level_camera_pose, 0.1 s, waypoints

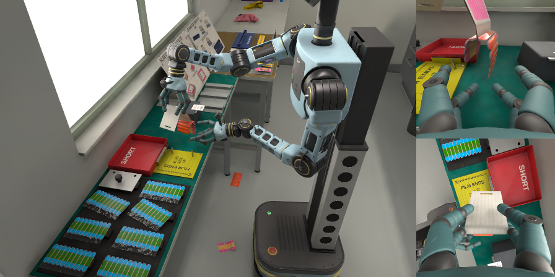R -160 664 1080, -15 95 -27, -87 0 49, 38, tips 18 -27 131, 19 27 131, -19 40 131, -19 -37 132. L -71 820 1128, -95 24 21, 21 0 98, 107, tips 19 57 131, 19 -66 131, -19 -20 131, -19 20 131. Base. Camera 1675, -2 60 80, 100 3 0
R460666520485595473413500549038t500500500i500500500m500500500r500500500 L482705532405524521521500598107t500500500i500500500m500500500r500500500 B500500500

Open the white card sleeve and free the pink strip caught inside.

R464666518491595470405500530039m500492500r500510499 L482705532405525520521500598107i500501500r500501500
